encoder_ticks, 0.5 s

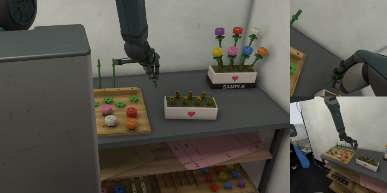R joints 41 67 97 -36 -10, 534 -398 153, 12 -24 -96, 82 -52 24, 0, tips 15 39 124, 25 53 125, 7 52 125. Torso joints 936. Base. Camera -433 -96 669, 83 -23 -51, -26 -97 2
2513,2807,3157,1644,1935,0,15,39,124,25,53,125,7,52,125,936,0,0,2048

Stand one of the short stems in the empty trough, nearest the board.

2584,2822,3224,1509,1890,0,15,42,123,24,51,125,7,50,124,936,0,0,2048
